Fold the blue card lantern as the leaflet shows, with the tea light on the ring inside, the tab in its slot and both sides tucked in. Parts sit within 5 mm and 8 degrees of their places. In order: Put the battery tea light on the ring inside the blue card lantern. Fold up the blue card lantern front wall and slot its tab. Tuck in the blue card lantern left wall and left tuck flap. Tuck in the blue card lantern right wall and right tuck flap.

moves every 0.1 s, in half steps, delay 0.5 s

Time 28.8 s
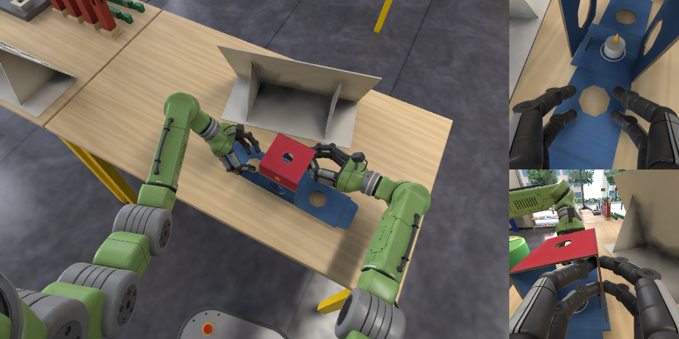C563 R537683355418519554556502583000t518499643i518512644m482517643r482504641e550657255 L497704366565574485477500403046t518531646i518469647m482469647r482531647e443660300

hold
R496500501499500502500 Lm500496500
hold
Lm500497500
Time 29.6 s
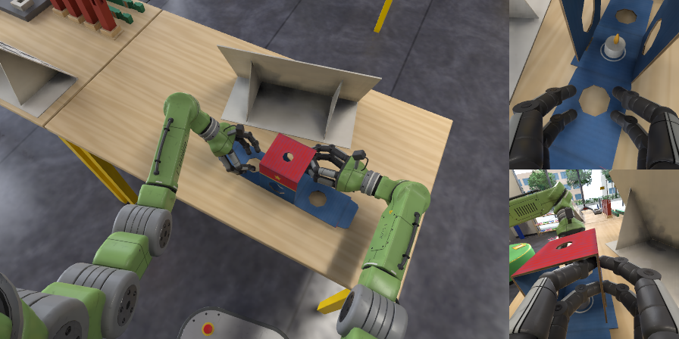C563 R537684354417519553555513582000t519499643i518512644m482517643r482503641e551656256 L497704366565574485477501403046t518531646i518469647m482469647r482531647e443660300

R499514504
R497514503
R497516503
R496516501 Lm500498501
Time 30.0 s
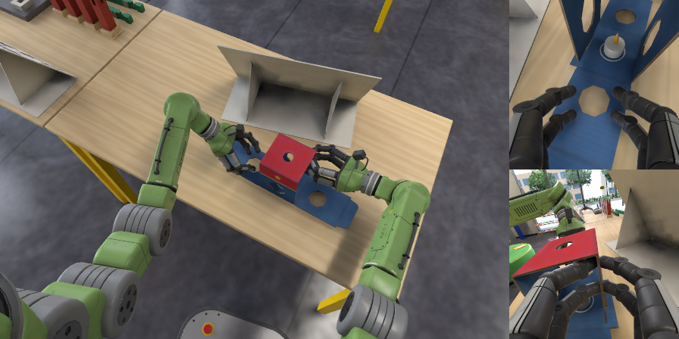C563 R537684354417519553555513582000t519499643i518512644m482516643r482503641e551656256 L497704366565574485477500403046t518531646i518469647m482468646r482531646e443660300

hold
Lm500499501r500497501
hold
hold
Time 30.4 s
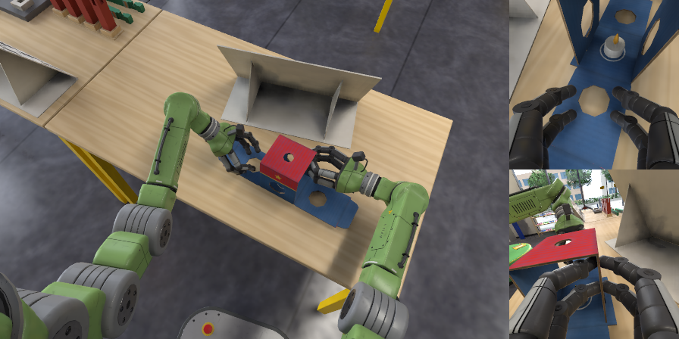C563 R537687355417519553555513582000t519499643i518512644m482516643r482503641e551656257 L497704366565574485477500403046t518531646i518469647m482468646r482531646e443660300

R492500502 Lm500500501
R492494502t500517488m500479491r500515492
R493492504
R495494505
R497500503 Lm500499500r500497500
R497506503
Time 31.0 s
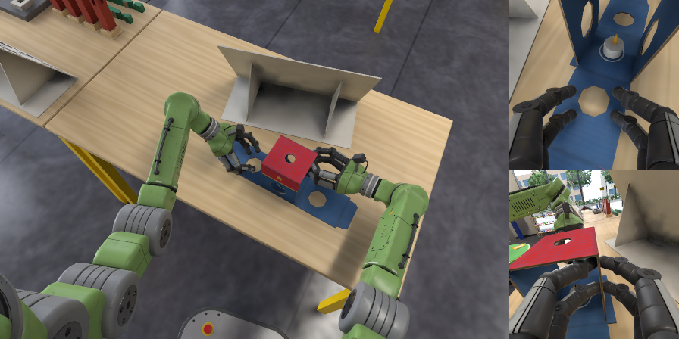C563 R538687355417518553555513582000t519500643i518512644m482516643r482503641e552656258 L497704366565575485477500403046t518531646i518469647m482468647r482531647e443659300

R496514501
R496518501
R494516502
Lm500501500
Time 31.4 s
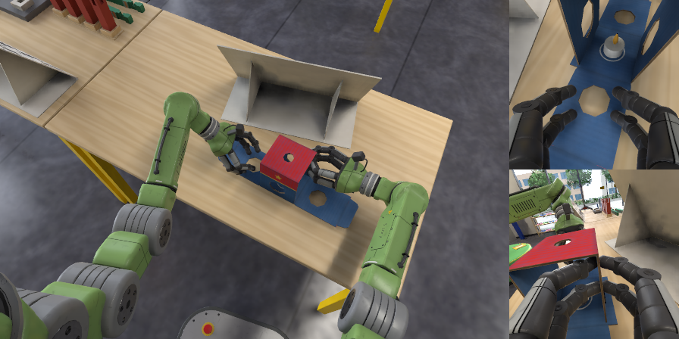C563 R537686355417519553555513582000t519499643i518512644m482516643r482503641e551656258 L497704366565574485477500403046t518531646i518469647m482469647r482531647e443659300

hold
hold
R492502502 Lm500502500r500498501
R492494502
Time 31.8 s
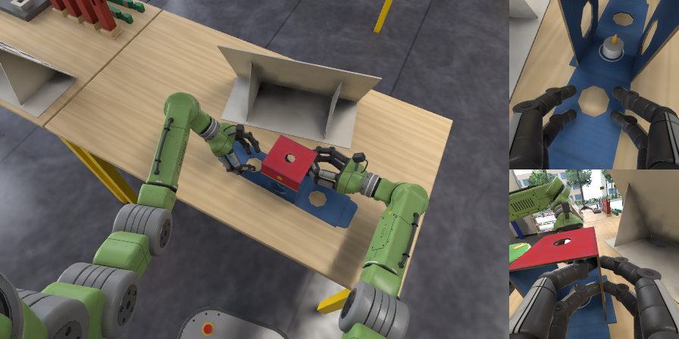C563 R538688355417518553555513582000t519500643i518512644m482516643r482503641e552656258 L497704366565575485477500403046t518531646i518469647m482468647r482530646e443659300

R493492504
R497494503 Lr500498501
R499498502
R499506502
R497514503
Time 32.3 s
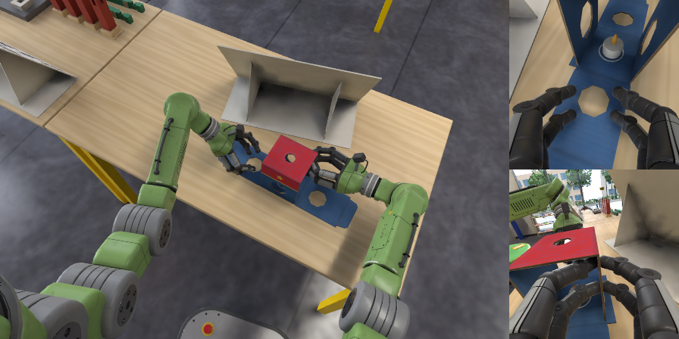C563 R538687355417518553555513582000t519500643i518512644m482516643r482503641e552656258 L497704366565574485477500403046t518531646i518469647m482468647r482530646e443659300

R496518501
Lm500502501
hold
hold
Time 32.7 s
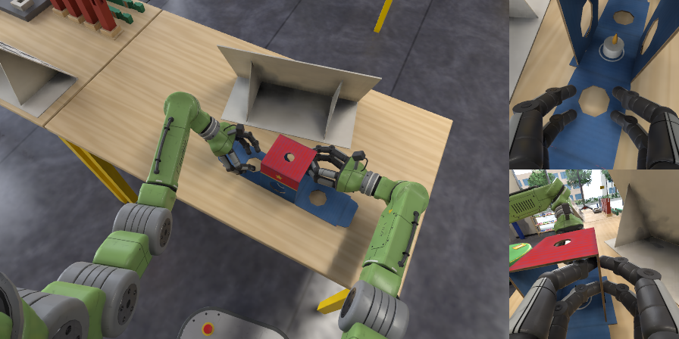C563 R538687355417519552555514582000t519499643i518512644m482516643r482503641e552656258 L497704366565574485477500403046t518531646i518469647m482469646r482531647e443659300

R494504502 Lm500502500r500499500
R494494502
R494492502
R497492503
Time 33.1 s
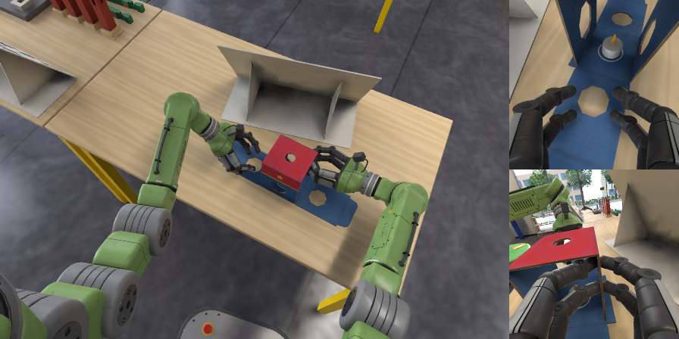C563 R538688356417518553555513582000t519500643i518512644m482516643r482503641e552656259 L497704366565574485477500403046t518531646i518469647m482468647r482530647e443659300

R499500502i500474485r500514492
R499506502
R496514501
R496518501
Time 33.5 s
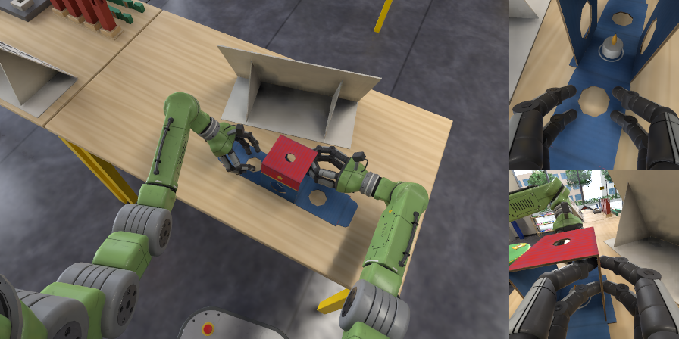C563 R538687355417519553555513582000t519499643i518512644m482516643r482503641e552656258 L497704366565574485477501403046t518531646i518469647m482470647r482531646e443659300

R496514501
Lm500501500r500498501
Lm500501500r500498501
Lm500501500
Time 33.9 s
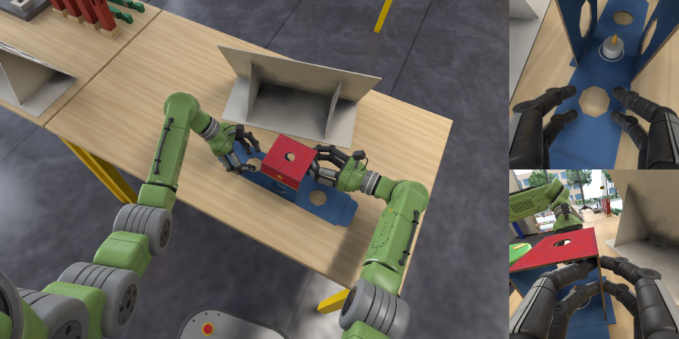C563 R538687356417519552555513582000t519499643i518512644m482516643r482503641e552656259 L497704366565574485477501403046t518531646i518469647m482470647r482532646e443660300

hold
R496506499 L501512496
R498502501499500498500 L499506496m500501500
R498500501 L499494496r500498501
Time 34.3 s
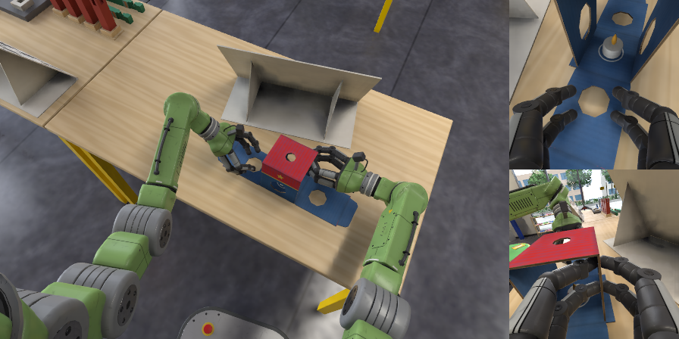C563 R538688356417518553555513582000t519500643i518512644m482516643r482503641e553656259 L497704366565574485477501403046t518531646i518469647m482469647r482531646e443660300

R498498501 L499478496
R498494499 L501454496r500500501
R497490497 L498440499499494498500m500499500r500501500
R499484496 L491452507493468496500r500502499
R499478496 L481478514485440492500
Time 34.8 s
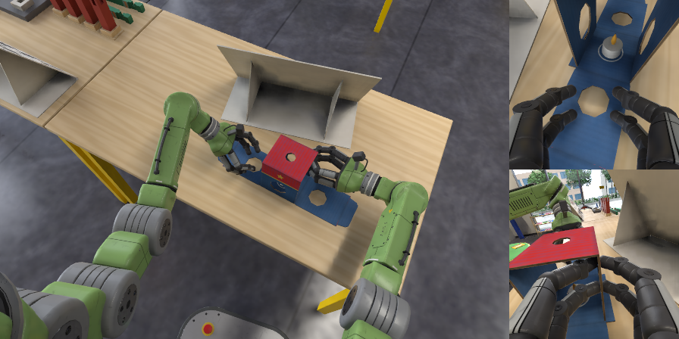C563 R538688356417519553555513582000t519500643i518512644m482516643r482503641e552656259 L497704366565575485477500403046t518531646i518469647m482469647r482530647e443659300

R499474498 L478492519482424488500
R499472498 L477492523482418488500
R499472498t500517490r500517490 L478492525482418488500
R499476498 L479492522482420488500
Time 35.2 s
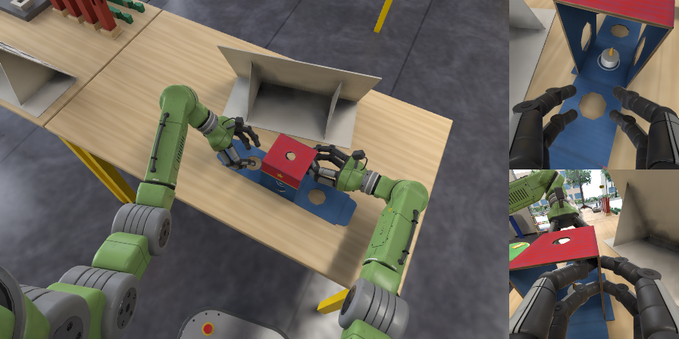C563 R538687356417519553555513582000t519500643i518512644m482516643r482503642e552656258 L497695366566574487481500402046t518531646i518469647m482469647r482530647e443659299

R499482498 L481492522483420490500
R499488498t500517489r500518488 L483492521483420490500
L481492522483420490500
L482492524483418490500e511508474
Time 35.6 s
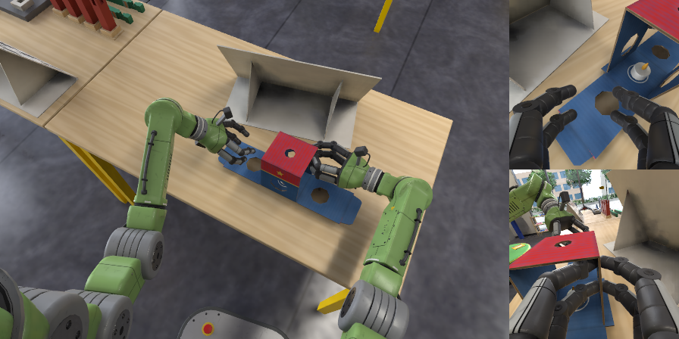C563 R538682356417519553555513582000t519500643i518512644m482515643r482502643e552655258 L493693372571569515533486407046t518531646i518469647m482469647r482531646e439664288

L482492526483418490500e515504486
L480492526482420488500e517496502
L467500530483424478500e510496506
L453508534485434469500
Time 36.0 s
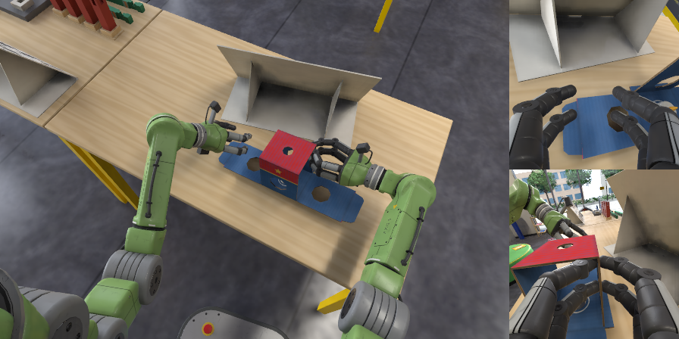C563 R538679356417519553555513582000t518499643i518512644m482515643r482502643e551654257 L489691377559568543576472441046t518531646i518469647m482469647r482531646e439668277

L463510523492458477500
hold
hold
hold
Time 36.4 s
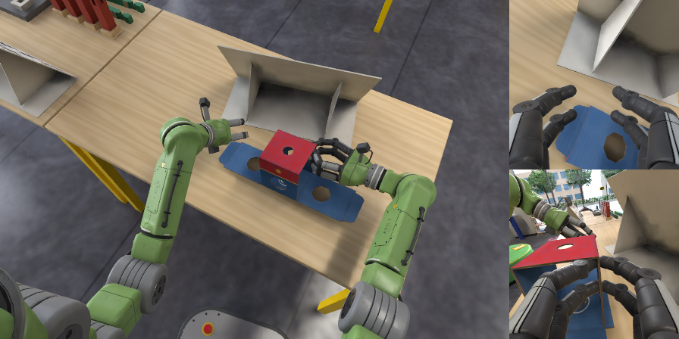C563 R538679356417519553555513582000t518499643i518512644m482515643r482502643e551655257 L484690383535571561591460495046t518531646i518469647m482469647r482531646e441668274

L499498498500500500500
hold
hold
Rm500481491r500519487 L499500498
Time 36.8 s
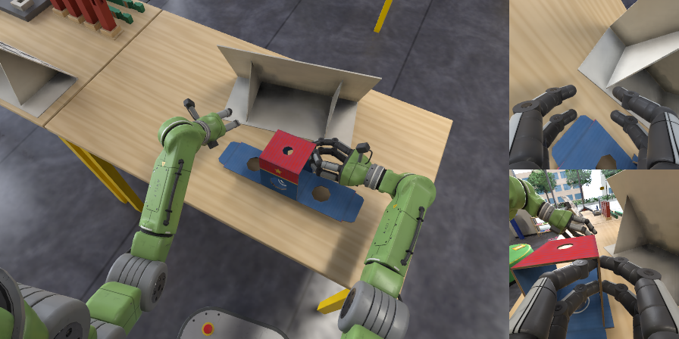C563 R538679356417519553555513582000t518499643i518512644m482515643r482502643e551655257 L478691388529571565583448519046t518531646i518469647m482469647r482531646e441668275

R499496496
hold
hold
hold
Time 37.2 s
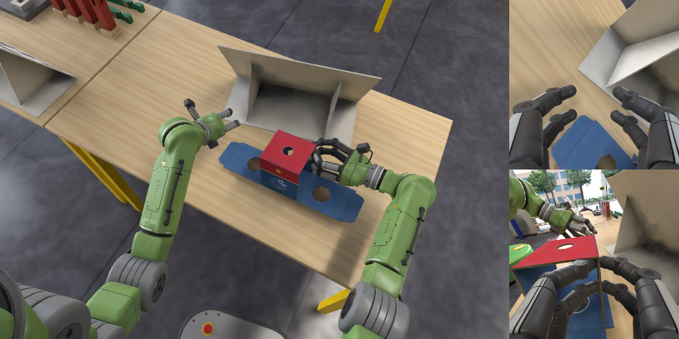C563 R538679356417519553555513582000t518499643i518512644m482515643r482502643e551655257 L478691388528571565583448520046t518531646i518469647m482469647r482531646e441668275

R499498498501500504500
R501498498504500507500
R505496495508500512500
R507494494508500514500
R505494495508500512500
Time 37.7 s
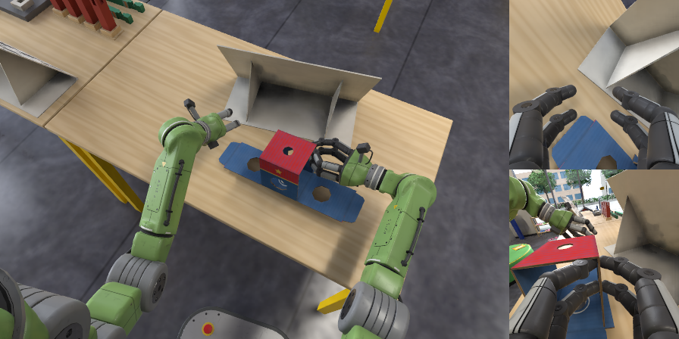C563 R538679356417519553555513582000t518499643i518512644m482515643r482502643e551655257 L478692388528571565583449519046t518531646i518469647m482469647r482531646e441668275

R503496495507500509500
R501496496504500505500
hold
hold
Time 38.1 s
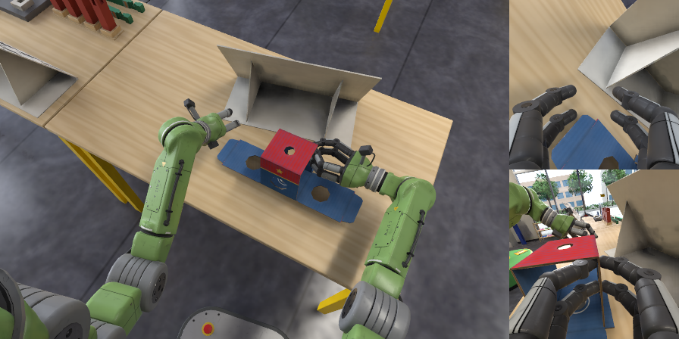C563 R539678356416512553555513583000t518499643i518512644m482515643r482502643e552655257 L478692388528571565583449519046t518531646i518469647m482469647r482531646e441668275

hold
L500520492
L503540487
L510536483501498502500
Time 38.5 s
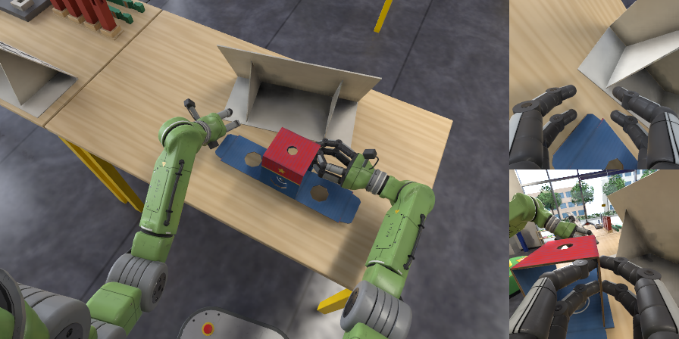C563 R539677355416506554554514583000t518499643i518512644m482515643r482502643e553656257 L478692388528571565583449519046t518531646i518469647m482469647r482531646e441668275

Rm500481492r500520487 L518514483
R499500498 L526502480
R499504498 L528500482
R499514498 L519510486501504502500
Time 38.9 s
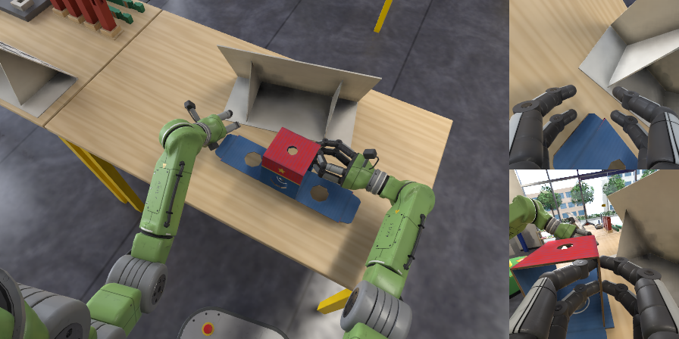C563 R539677355416506554554514583000t518499643i518512644m482515643r482502643e553656257 L478694387528571565584449520046t518531646i518469647m482469647r482531646e441669274

R498526499 L509520493501506504500m500501500
R496532499 L505522496501512510500m500503500
R496530499 L507512496503520518500
R498524499 L510506493506530529500m500504500
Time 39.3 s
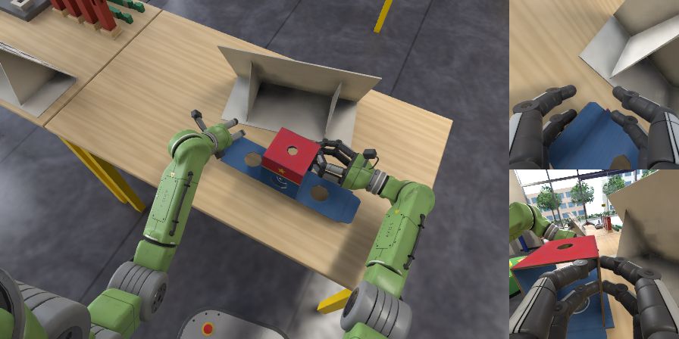C563 R540677355416506554554514583000t518499643i518512644m482515643r482502642e553656257 L482698383527571565584449520046t518531646i518469647m482468647r482531646e441670271

R497520497 L514504490506540538500
R497512497 L515506486510550545500
R498508499 L514508482513556548500m500503500
L511510478516558550500
